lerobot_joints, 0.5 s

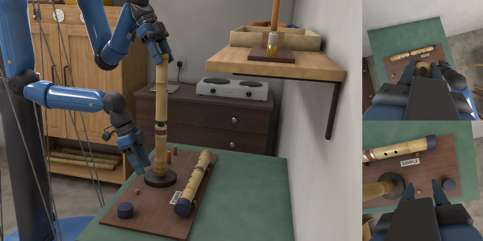R joints -1 -4 94 0 -65 0, 504 -209 134, 42 0 -91, 1 -100 0, 47. L joints -34 23 119 -6 -108 6, 522 -63 461, 51 -24 -83, -42 -91 0, 41. Torso joints 816. Base. Camera 854 -1107 623, -23 92 -32, 97 26 4
{"right_j1.pos": -1.0, "right_j2.pos": -4.0, "right_j3.pos": 93.6, "right_j4.pos": -0.3, "right_j5.pos": -64.6, "right_j6.pos": 0.4, "right_grip.pos": 51, "left_j1.pos": -34.5, "left_j2.pos": 22.7, "left_j3.pos": 119.3, "left_j4.pos": -5.6, "left_j5.pos": -108.3, "left_j6.pos": 6.0, "left_grip.pos": 43, "t1.pos": 815.7, "forward.pos": 0.0, "left.pos": 0.0, "turn_left.pos": 0.0}

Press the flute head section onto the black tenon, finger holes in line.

{"right_j1.pos": -1.0, "right_j2.pos": -4.0, "right_j3.pos": 93.7, "right_j4.pos": -0.3, "right_j5.pos": -64.5, "right_j6.pos": 0.4, "right_grip.pos": 51, "left_j1.pos": -34.5, "left_j2.pos": 21.3, "left_j3.pos": 118.7, "left_j4.pos": -5.5, "left_j5.pos": -106.2, "left_j6.pos": 6.2, "left_grip.pos": 33, "t1.pos": 815.8, "forward.pos": 0.0, "left.pos": 0.1, "turn_left.pos": 0.0}
